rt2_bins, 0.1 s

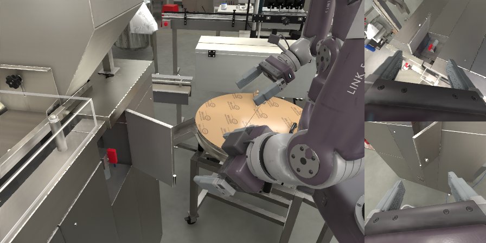R 259 -268 1210, 74 37 -56, 47 -88 4, 94. L 327 80 1233, 54 -58 -61, 43 81 -39, 94. Camera 320 473 1567, 15 -83 -54, -98 -18 0

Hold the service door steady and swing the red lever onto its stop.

0 128 128 128 128 128 128 19 128 128 128 128 128 128 52
